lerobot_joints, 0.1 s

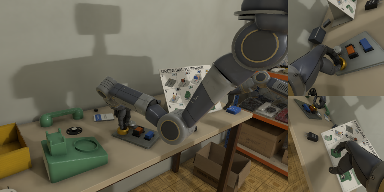R joints -41 -27 51 120 50 -54 -51, 401 -220 113, 36 -1 -93, 74 61 28, 63, tips 14 7 125, 24 85 125, 6 86 126, -9 40 66, -21 39 59. L joints 23 37 -8 60 40 -85 -73, 565 260 52, 0 1 -100, -55 83 1, 17, tips 16 -31 124, 24 -62 125, 6 -63 125, -9 -40 60, -21 -40 54. Torso joints 641. Base. Camera -121 680 489, 74 -58 -34, -60 -80 5
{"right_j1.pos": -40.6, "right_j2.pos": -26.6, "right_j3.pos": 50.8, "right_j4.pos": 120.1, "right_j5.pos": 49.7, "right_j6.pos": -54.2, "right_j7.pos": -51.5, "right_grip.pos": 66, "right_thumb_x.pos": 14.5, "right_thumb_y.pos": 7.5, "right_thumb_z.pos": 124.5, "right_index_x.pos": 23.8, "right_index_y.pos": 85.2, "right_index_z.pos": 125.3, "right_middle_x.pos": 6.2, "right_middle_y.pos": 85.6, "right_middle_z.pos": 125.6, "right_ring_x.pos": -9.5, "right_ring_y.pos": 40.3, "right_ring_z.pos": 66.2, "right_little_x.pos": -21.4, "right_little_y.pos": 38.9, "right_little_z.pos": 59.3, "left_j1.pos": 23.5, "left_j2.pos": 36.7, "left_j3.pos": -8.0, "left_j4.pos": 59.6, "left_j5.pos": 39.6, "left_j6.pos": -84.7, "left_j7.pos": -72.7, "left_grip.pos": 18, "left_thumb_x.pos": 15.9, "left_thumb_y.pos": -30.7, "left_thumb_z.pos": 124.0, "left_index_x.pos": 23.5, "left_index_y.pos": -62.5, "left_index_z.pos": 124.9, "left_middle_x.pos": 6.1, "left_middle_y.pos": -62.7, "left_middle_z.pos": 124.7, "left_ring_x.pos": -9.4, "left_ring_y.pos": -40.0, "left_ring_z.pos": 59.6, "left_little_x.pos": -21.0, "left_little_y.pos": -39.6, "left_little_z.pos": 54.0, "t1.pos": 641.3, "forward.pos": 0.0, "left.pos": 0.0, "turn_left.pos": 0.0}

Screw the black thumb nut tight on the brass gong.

{"right_j1.pos": -40.6, "right_j2.pos": -26.6, "right_j3.pos": 50.9, "right_j4.pos": 120.0, "right_j5.pos": 49.6, "right_j6.pos": -54.3, "right_j7.pos": -51.5, "right_grip.pos": 66, "right_thumb_x.pos": 14.5, "right_thumb_y.pos": 7.4, "right_thumb_z.pos": 124.5, "right_index_x.pos": 23.8, "right_index_y.pos": 86.2, "right_index_z.pos": 125.3, "right_middle_x.pos": 6.1, "right_middle_y.pos": 85.8, "right_middle_z.pos": 125.6, "right_ring_x.pos": -9.5, "right_ring_y.pos": 40.3, "right_ring_z.pos": 66.3, "right_little_x.pos": -20.7, "right_little_y.pos": 39.5, "right_little_z.pos": 59.6, "left_j1.pos": 22.7, "left_j2.pos": 49.0, "left_j3.pos": -11.9, "left_j4.pos": 39.8, "left_j5.pos": 45.3, "left_j6.pos": -93.5, "left_j7.pos": -97.3, "left_grip.pos": 2, "left_thumb_x.pos": 14.9, "left_thumb_y.pos": -41.7, "left_thumb_z.pos": 121.0, "left_index_x.pos": 22.7, "left_index_y.pos": -57.9, "left_index_z.pos": 123.4, "left_middle_x.pos": 6.2, "left_middle_y.pos": -58.4, "left_middle_z.pos": 123.3, "left_ring_x.pos": -9.5, "left_ring_y.pos": -40.1, "left_ring_z.pos": 58.0, "left_little_x.pos": -21.0, "left_little_y.pos": -39.6, "left_little_z.pos": 52.0, "t1.pos": 641.3, "forward.pos": 0.0, "left.pos": 0.0, "turn_left.pos": 0.0}
